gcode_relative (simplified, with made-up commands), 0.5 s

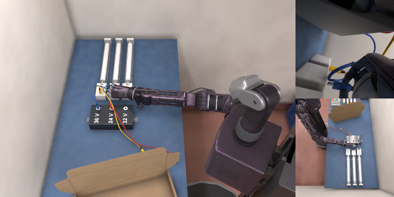R 693 -174 70, 86 -39 -33, 48 83 28, 0, tips 12 29 90, 16 47 92, 5 38 53, -8 36 47, -18 35 42. Base. Camera 74 487 1211, 31 -50 -81, -86 -51 -1

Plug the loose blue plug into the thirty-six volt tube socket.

G91 G1 X-4.0 Y0.8 Z0.7 A0.0 B0.0 C0.0 S0.0
M100 (thumb) -1.8 -9.2 5.2
M100 (index) -1.9 7.7 6.0
